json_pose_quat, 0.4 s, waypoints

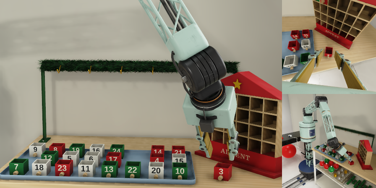R 975 -128 100, 23 62 -75, 94 -35 0, 54. Base. Camera 796 -1362 448, -4 99 -15, 100 4 1
{"arm": {"position": [0.975, -0.128, 0.100], "rotation": [0.203, -0.768, -0.533, -0.292], "gripper": 0.054}, "base": [0.000, 0.000, 0.000]}

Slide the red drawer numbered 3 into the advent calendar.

{"arm": {"position": [0.973, -0.133, 0.081], "rotation": [0.202, -0.770, -0.529, -0.293]}}
